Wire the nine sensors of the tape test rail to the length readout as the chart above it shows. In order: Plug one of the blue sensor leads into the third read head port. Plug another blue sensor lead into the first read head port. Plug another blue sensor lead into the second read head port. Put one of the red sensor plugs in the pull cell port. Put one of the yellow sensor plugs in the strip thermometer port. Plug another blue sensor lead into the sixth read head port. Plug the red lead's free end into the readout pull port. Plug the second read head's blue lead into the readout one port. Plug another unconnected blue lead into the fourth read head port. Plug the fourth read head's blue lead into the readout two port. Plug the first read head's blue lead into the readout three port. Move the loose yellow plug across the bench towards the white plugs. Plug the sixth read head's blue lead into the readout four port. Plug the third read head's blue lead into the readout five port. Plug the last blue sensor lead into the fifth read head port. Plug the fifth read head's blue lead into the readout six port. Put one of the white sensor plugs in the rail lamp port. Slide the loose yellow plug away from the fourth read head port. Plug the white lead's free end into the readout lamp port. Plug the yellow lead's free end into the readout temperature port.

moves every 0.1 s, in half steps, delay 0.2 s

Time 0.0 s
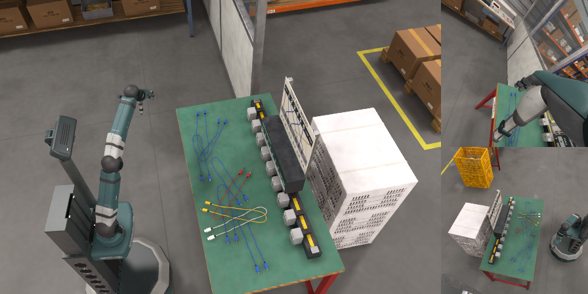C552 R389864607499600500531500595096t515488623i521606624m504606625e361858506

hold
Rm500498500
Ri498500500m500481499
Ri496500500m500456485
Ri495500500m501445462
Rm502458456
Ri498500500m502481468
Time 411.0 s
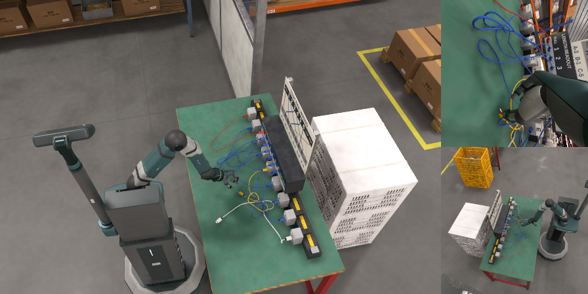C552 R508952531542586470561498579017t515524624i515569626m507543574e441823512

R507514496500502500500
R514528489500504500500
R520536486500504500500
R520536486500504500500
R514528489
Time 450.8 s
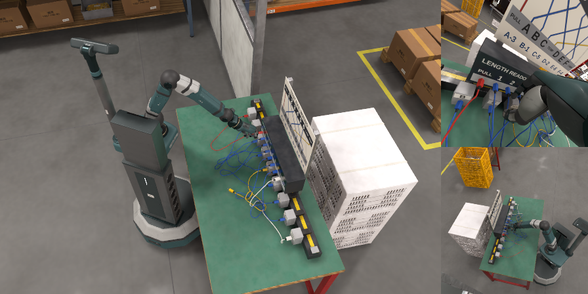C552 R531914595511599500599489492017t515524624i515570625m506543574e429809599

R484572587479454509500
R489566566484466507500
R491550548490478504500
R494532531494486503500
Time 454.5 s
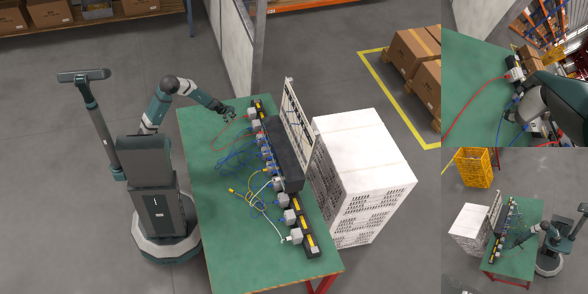C552 R505932627512598487573500568017t515524624i515570625m506543574e429814586

B430500500
B427500500
B425500500
B425500500
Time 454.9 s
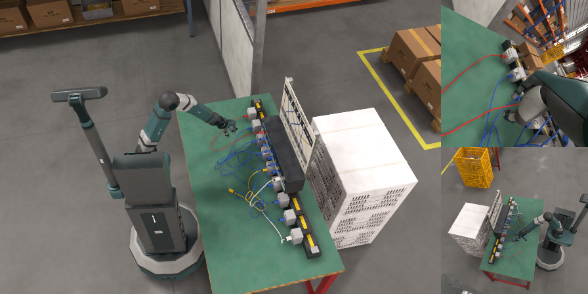C552 R506932601512598487573500568017t515524624i515570625m506543574e430814557

B425500500
B426500500
B427500500
B430500500
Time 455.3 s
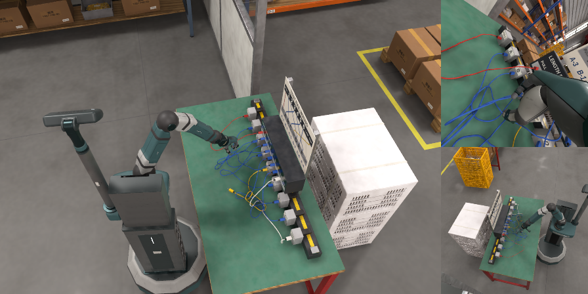C552 R507932566512598487573500568017t515524624i515570625m506543574e431814525

B432500500
B435500500
B438500500
B444500500
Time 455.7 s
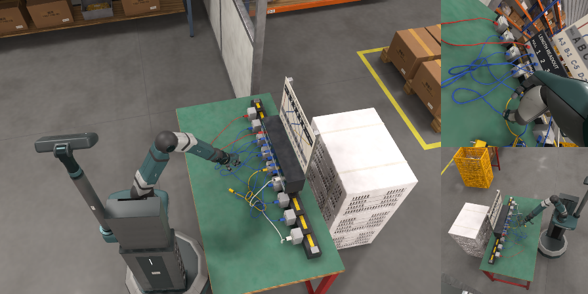C552 R508932538512598487573500568017t515524624i515570625m506543574e432814497

B450500500
B455500500
B461500500
B467500500
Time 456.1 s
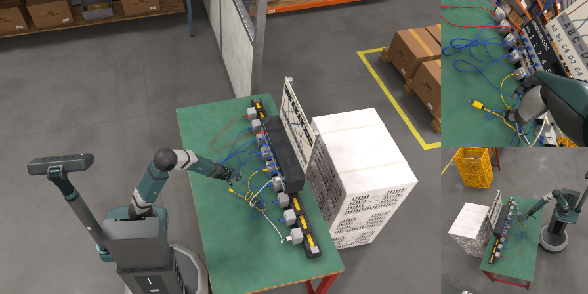C552 R509932519512598487573500568017t515524624i515570625m506543574e433814475

B473500500
B481500500
B488500500
hold
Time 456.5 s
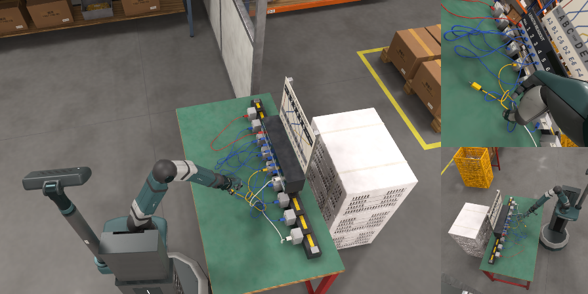C552 R509932507512598487573500568017t515524624i515570625m506543574e434814463

hold
hold
hold
hold
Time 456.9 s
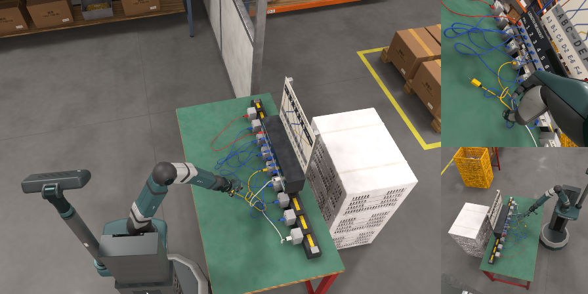C552 R509932506512598487573500568017t515524624i515570625m506543574e434814462

R502510523500496500500
R506520550500490500500
R508536575500486500500
R508548584500486500500
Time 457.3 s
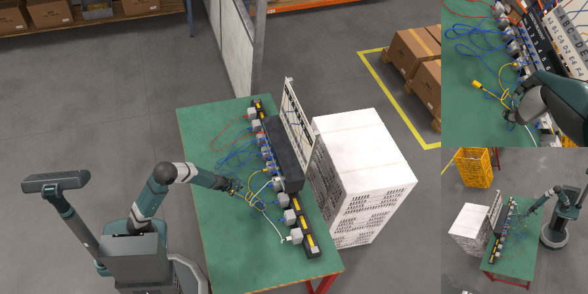C552 R510935513513598487570500572017t515524624i515570625m506543574e436816464

R506560561500490500500
R502566531
R498554510501498499500
R498536504
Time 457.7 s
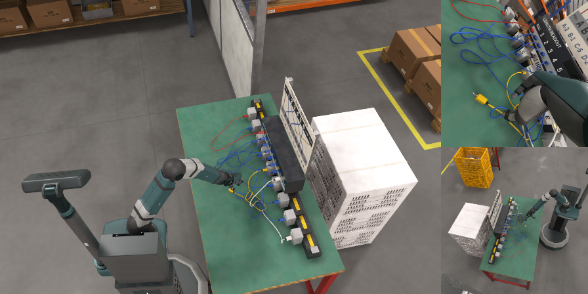C552 R511948523513598487566501576017t515524624i515570625m506543574e443825474

R499518501
R499510501
hold
hold
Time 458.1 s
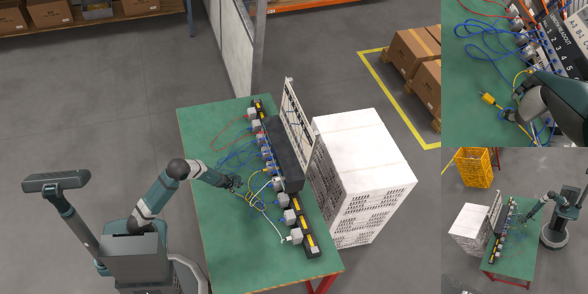C552 R511951523514598488565500576017t515524624i515570625m506543574e446828476

hold
R487506507500498500500
R474514516500494500500
R468522522500492500500
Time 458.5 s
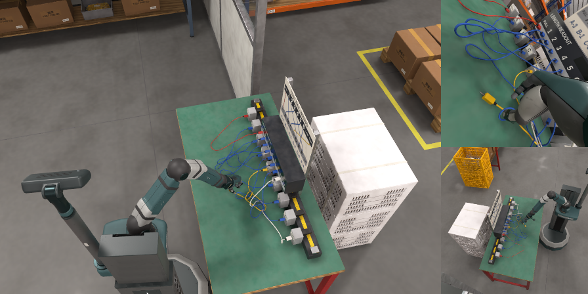C552 R509952524514598488564500576017t515524624i515570625m506543574e446828476

R470526521500492500500
R480528514
R491528505
R499522501
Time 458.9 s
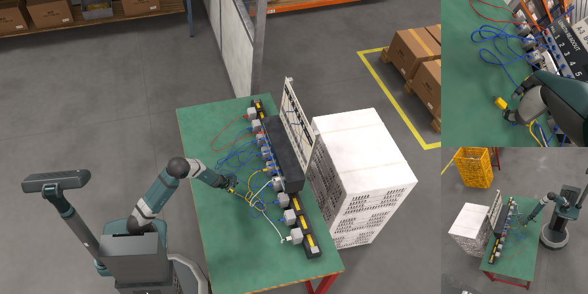C552 R504958528515598489561500579017t515524624i515570625m506543574e446830480

R500518500
R500510500
R500506500
hold
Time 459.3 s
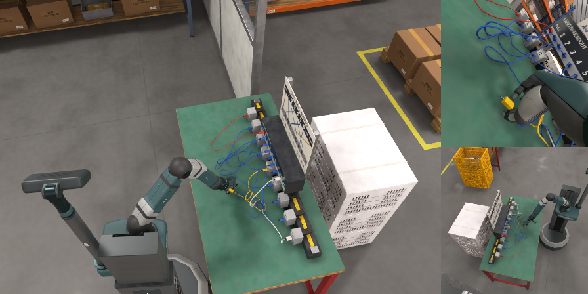C552 R505961528515598489561500579017t515524624i515570625m506543574e447832481

R500502500
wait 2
Rt500503500i500496500
hold
Rt500503501i500496500
Rt500503501i500495500
Rt500503500i500495500
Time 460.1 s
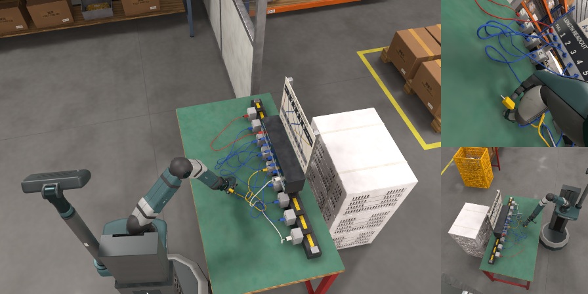C552 R505961528515598489561500579014t515527624i515567625m506543574e447833481

Rt500505500i500495500
Rt500505500i500495500
Rt500504500i501494500
Rt500505500i501494500
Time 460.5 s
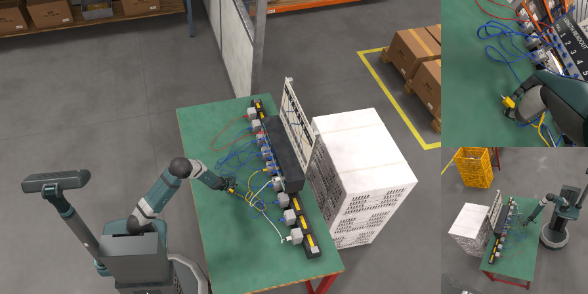C552 R505961528515598489561500579008t515530624i515563626m506544574e447833481

Rt500505500i501493500
Rt500502499i500496499
Rt501504498i501494497m500500498
Rm500500497
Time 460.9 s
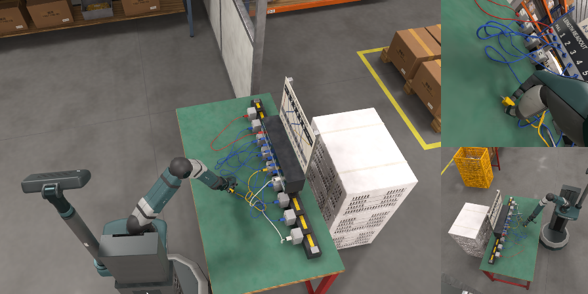C552 R505961528515598489561499579003t515533625i516559627m506544574e447833481

Ri501495498m500500497
Rt500504499m500500497
hold
hold
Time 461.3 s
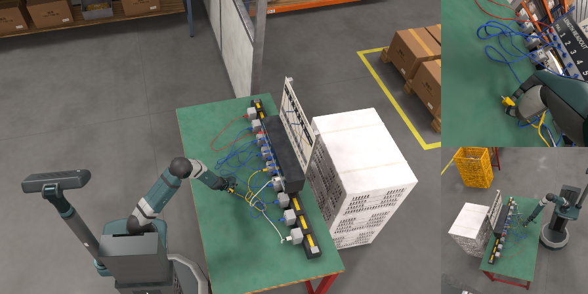C552 R505961528515598489561500579003t515533624i516558625m506544571e447833481

R500502497503506503500
R501502499507514507500i500496499m500500498
R503502497511522512500
R503502497514528514500
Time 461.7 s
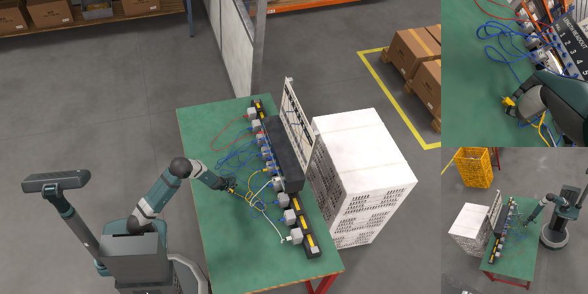C552 R505961528513599490563499577003t515533624i516558625m506544570e448833481

R504502496515530516500
R504502496515530513500
R503502494517530512500
R502502496517530512500
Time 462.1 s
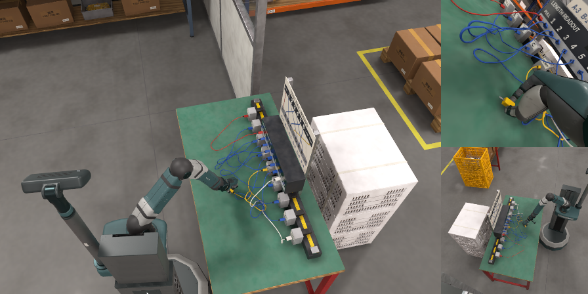C552 R505961528502600498577500563003t515533624i516558625m506544568e448833480

R502502496518530510500
R503502494520530509500
R503502494520530509500
R502502496520530509500
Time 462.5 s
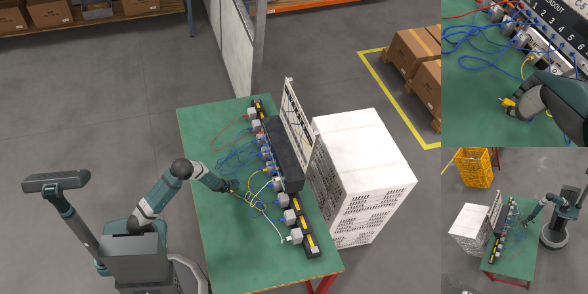C552 R505961527494599513590499543003t514533624i516558626m506544568e449833479

R499502496521528508500
R499502496523528506500t503504499
R500504494524528505500
R500504494525526503500
